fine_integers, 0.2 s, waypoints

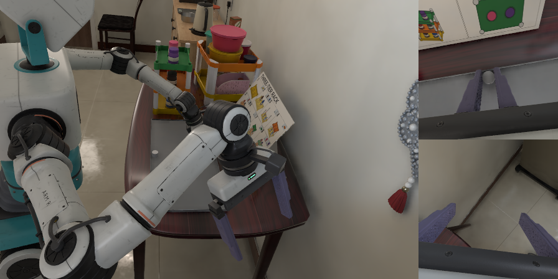R 427 -546 1110, 33 -26 -91, -94 -22 -27, 128. L 644 54 812, 47 -17 -86, -33 -94 0, 23. Base. Camera 94 -864 1626, 41 71 -58, 90 -42 12
42700,-54579,110955,-23567,19550,-6758,12800,64415,5445,81153,29070,-4946,7831,2272,0,0,0

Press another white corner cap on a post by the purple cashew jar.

42688,-54582,110938,-23564,19548,-6761,12800,64452,6341,84159,29064,-4954,7844,1247,18,1,2
